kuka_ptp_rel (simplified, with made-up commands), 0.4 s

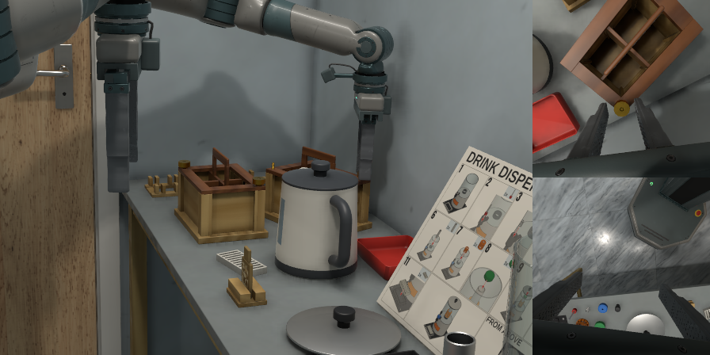R joints 83 43 -75 139 -87 100 -104, 406 -175 309, 0 0 -100, -35 94 0, 128. L joints 61 67 -71 77 81 -80 25, 581 601 125, -1 0 -100, -26 96 0, 44. Torso joints 777. Base. Camera 860 -1141 597, -26 93 -27, 96 28 3

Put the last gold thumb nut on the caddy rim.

L: PTP_REL {A1 2.81, A2 1.33, A3 1.52, A4 2.10, A5 0.55, A6 -4.46, A7 0.52}
